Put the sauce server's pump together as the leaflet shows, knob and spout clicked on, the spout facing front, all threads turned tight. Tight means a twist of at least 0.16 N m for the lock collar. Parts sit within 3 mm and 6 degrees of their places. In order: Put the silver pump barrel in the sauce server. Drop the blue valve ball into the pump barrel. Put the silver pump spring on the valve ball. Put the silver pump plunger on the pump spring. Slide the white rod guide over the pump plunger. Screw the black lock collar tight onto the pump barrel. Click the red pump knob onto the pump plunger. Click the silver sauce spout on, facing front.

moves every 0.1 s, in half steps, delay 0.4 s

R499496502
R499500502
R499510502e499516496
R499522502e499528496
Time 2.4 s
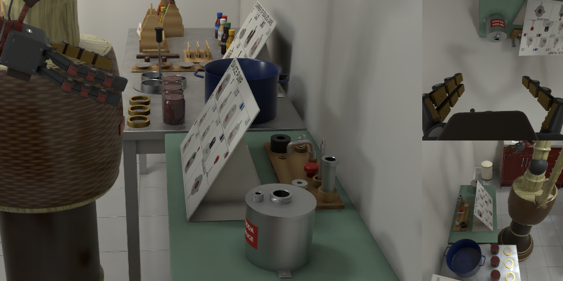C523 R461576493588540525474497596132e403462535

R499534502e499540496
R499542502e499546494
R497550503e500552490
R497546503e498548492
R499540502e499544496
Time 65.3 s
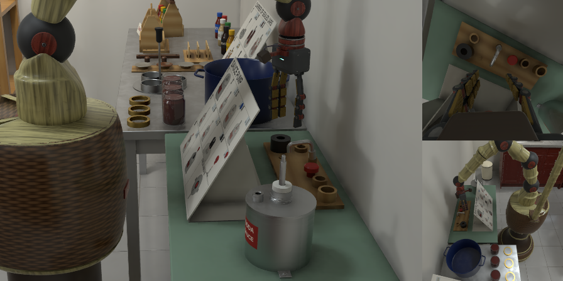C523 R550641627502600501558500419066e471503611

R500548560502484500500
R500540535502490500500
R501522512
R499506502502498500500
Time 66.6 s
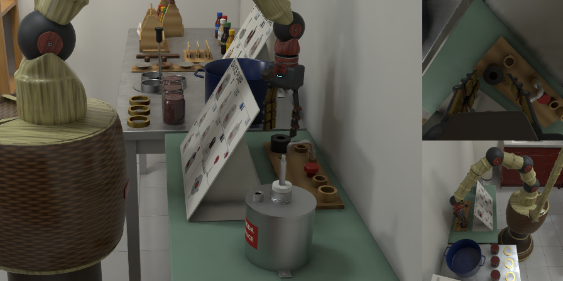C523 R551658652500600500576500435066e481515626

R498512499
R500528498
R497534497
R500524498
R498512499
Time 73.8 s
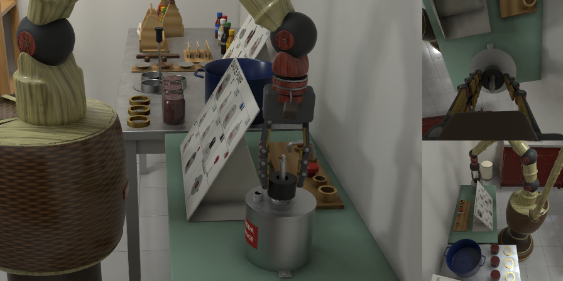C523 R536634524500600500598500480055e463502566

R498498500499614502500
R498498500498614500500
R496498501498614500500
R496498501498614500500
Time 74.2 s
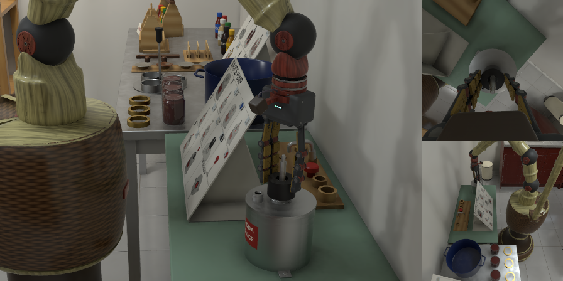C523 R536634524500600500552500415054e463502566

R496498501498614500500
R499498502498614500500
R499498502498612500500
R499498502497612503500
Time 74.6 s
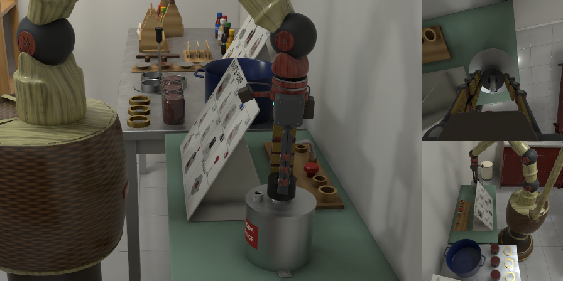C523 R536634524500600500473500404054e463502566

R499498502497614503500
R499498502497614503500
R498498500499614502500
R498498500499614502500
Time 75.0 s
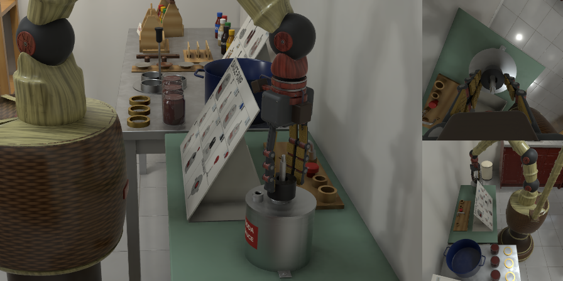C523 R536634524500600501411501454054e463502566

R498498500499614502500
R499498502499612502500
R499498502500612502500
R498498500500614502500
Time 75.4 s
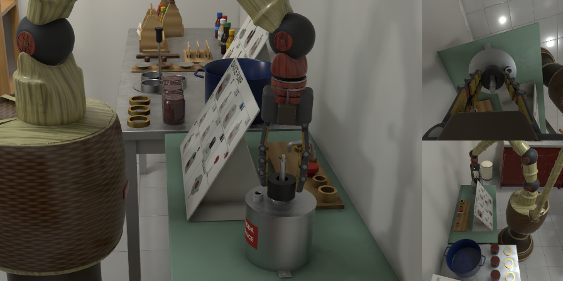C523 R536635524500600500406500534054e463502566

R498498500500614502500
R498498500500608502510
R498498500500576502508
R498498500500540502500
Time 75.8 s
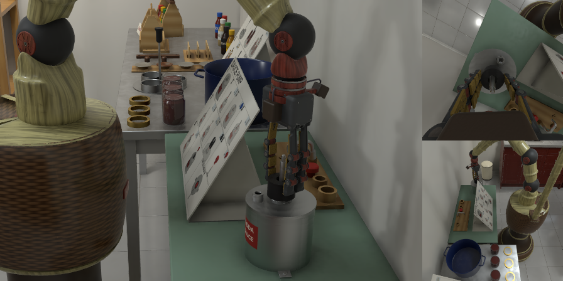C523 R536635524500600500460500592054e463502566

R498498500500516500500
hold
hold
hold
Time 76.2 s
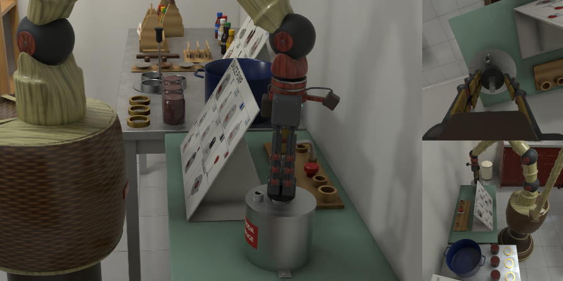C523 R536635524500600500524500597054e463502566

hold
hold
R499496502500456500500
R499496502500410500500
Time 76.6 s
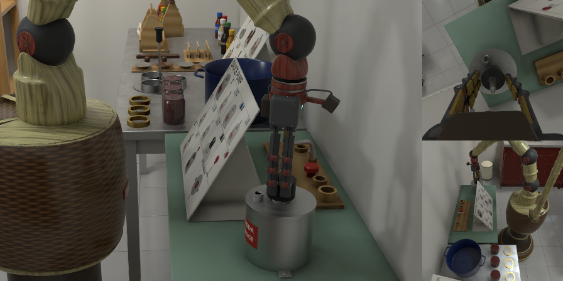C523 R536635524500600500528500596062e463502566

R499496502500390500500
R499496502502390500500
R499496502502390500500
R498496500501390498500
R496496501501390498500
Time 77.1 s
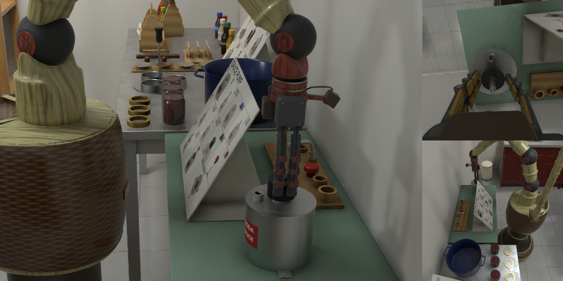C523 R536635524499600500478500597062e464502566

R497496503500390500500
R499496502500388500500
R499496502502388500500
R498496500502390500500
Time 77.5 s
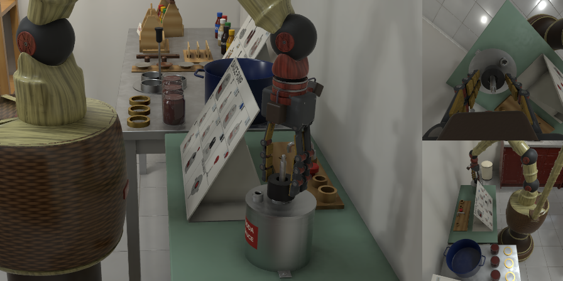C523 R536635524500600500415500552062e463502566

R498496500501390498500
R499496502500390498500
R497496503500390498500
R497496503500390500500
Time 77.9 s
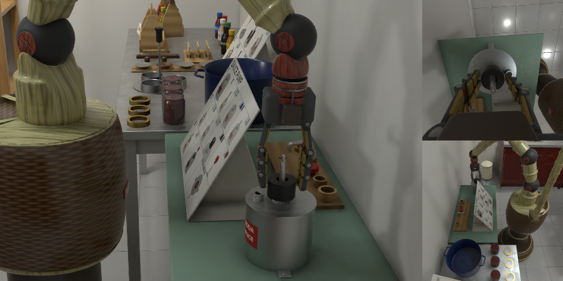C523 R536635524499600500403499474062e463502566

R499498502502390500500
R499498502502390500500
R498496500501390498500
R498496500500390498500
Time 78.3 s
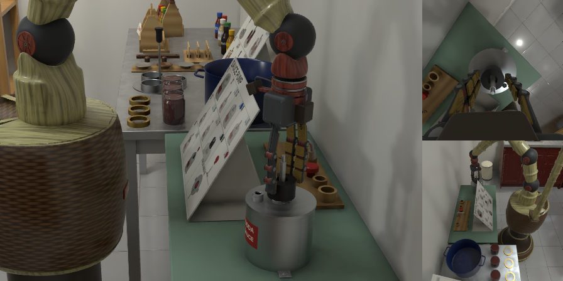C523 R536635524500600500451500413062e463502566

R499496502500390498500
R499496502500390500500
R499496502500390500500
R499496502502390500500
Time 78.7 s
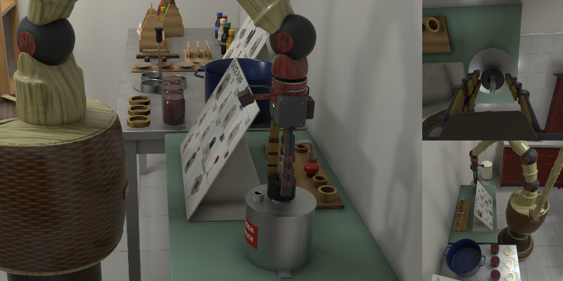C523 R536635524500600500528500404062e463502566

R497496503501390498500
R498496500501390498500
R497496503500390498500
R499496502500388500500
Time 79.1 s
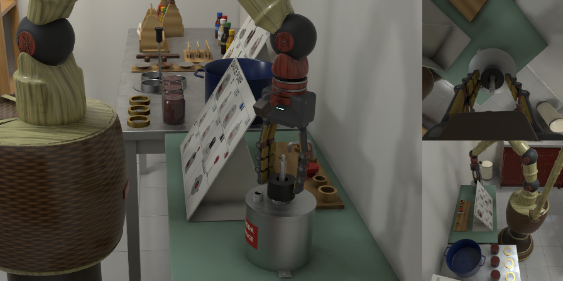C523 R536635524499600500588501453062e463502566

R499496502500394500488
R499498502502426500500
R499498502501462498500
R498496500500486498500
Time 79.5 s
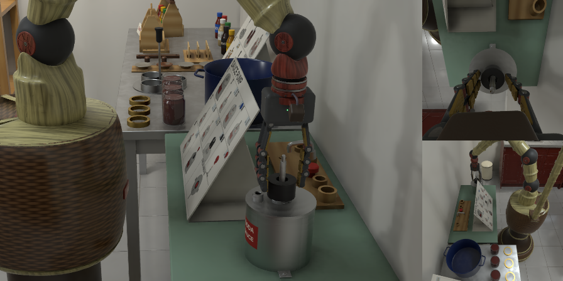C523 R536635524500600500595500531062e463502566

hold
R497496503
hold
hold
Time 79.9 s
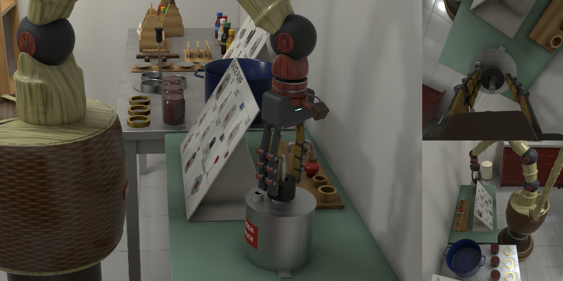C523 R536635524500600500578500563058e463502566

hold
R497496503500544502500
R497496503500590502500
R497496503499610502500
R497496503499610502500
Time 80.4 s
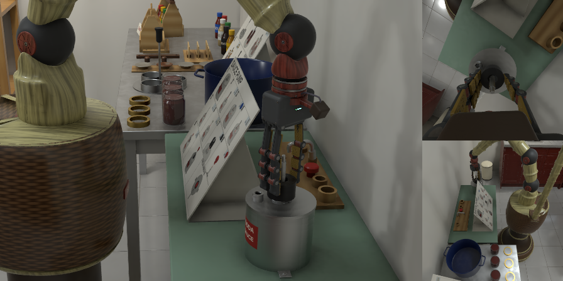C523 R536635524500600500578500563054e463502566

R497496503499610502500
R497498503500612502500
R499498502500612502500
R499498502500610502500
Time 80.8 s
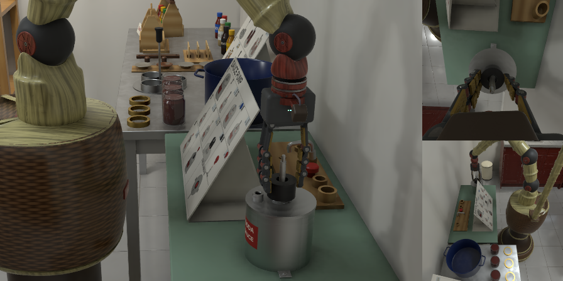C523 R536635524501600500600499497054e463502566

R499498502500610502500
R499498502500610502500
R500498502500610502500
R500498502500612502500
